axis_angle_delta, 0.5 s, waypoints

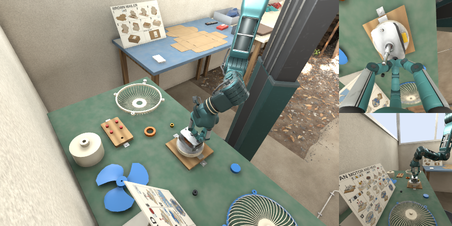R 226 315 906, -1 2 -100, -99 15 1, 0, tips 0 -7 152, 6 3 152, -5 3 152. Base. Camera 342 790 1479, 2 -72 -69, -100 -7 5

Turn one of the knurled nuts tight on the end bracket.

position: 0.2 -0.1 0.3; rotation: -0.02 -0.01 1.00 35.2; gripper: 1.2; thumb: 0.0 1.6 -0.9; index: -2.0 -1.2 -1.4; middle: 2.1 -1.2 -1.4
base: 0.0 0.0 0.0
